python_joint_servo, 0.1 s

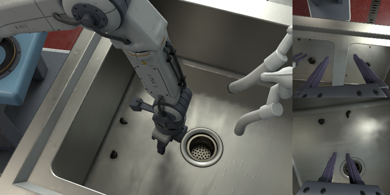R joints 6 55 111 4 19 12, 657 -222 589, -7 3 -100, 39 92 0, 30. L joints -12 9 124 0 46 12, 597 119 847, 0 0 -100, 0 100 0, 80. Torso joints 546. Camera 723 -608 1531, -13 47 -87, 98 17 -5
right.servo_j([0.113, 0.962, 1.929, 0.075, 0.327, 0.217])
right.gripper.move(0.030)
left.servo_j([-0.204, 0.163, 2.167, 0.003, 0.810, 0.202])
left.gripper.move(0.080)
torso.move(0.546)

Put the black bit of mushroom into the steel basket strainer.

right.servo_j([0.232, 0.981, 1.999, 0.140, 0.460, 0.061])
right.gripper.move(0.035)
